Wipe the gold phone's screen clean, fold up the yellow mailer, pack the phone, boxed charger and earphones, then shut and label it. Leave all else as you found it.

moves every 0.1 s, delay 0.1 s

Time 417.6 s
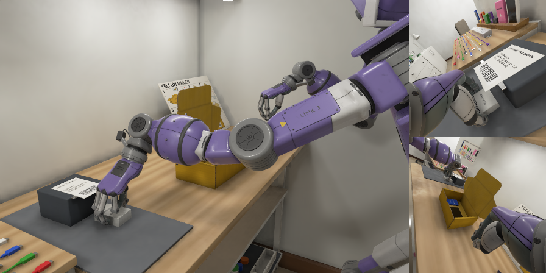C516 R562569547483598497403483483000t513540623i522548625m504550625r488551622e655566552 L446603427492599506547499588048t515487625i523422626m506425626r490460566e530553412

Lt501484498i500507499m500504498r500500497
Lt501485498m500506498
Lt501485498i499509499m500508498r500500497
Lr500500497
Lr500500497
Li499508499r500500497
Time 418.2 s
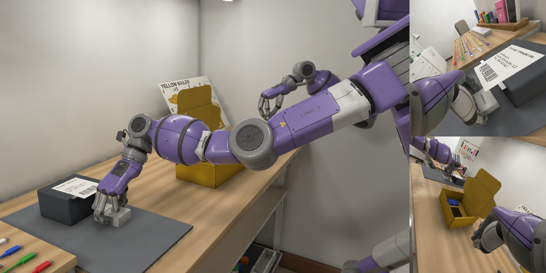C516 R562569547483598497403483483000t513540623i522548625m504550625r488551622e655566552 L446603427492599506547499588045t515484624i524423625m506425625r490460562e530553412

L500499500
L502495499r500499497
L504490498
L510486495
L516483492r499499499
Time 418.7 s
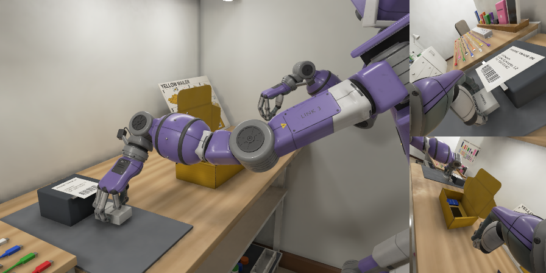C516 R562569547483598497403483483000t513540623i522548625m504550625r488551622e655566552 L447601427492599506547499588045t515484624i524423625m506425625r490459557e530554411

L518481493
L518477495e504503480
Ri500502500 L517474499r500499499e502499485
L515474501e500497490
L510483502
